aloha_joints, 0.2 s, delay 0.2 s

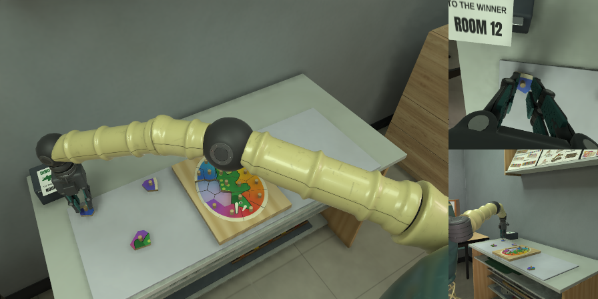R joints 103 -9 24 33 -23 -72 60, 1014 34 60, 0 -1 -100, -61 -79 1, 24. Torso joints 520. Camera 284 319 944, 39 -57 -72, -84 -55 -2
[1.796, -0.157, 0.426, 0.583, -0.407, -1.258, 1.042, 0.21, 0.520]

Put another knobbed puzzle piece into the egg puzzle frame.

[1.791, -0.159, 0.425, 0.575, -0.406, -1.259, 1.041, 0.21, 0.520]
